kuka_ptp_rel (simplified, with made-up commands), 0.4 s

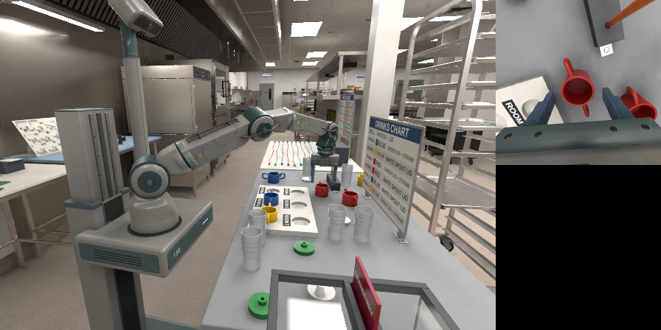R joints -34 63 21 43 -18 77 -36, 587 460 67, -1 0 -100, 99 -10 -1, 76. Torso joints 499. Base. Camera 537 -639 422, -25 93 -26, 97 25 0

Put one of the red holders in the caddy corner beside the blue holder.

PTP_REL {A1 0.15, A2 1.31, A3 -0.36, A4 2.30, A5 -0.21, A6 -3.54, A7 0.42}
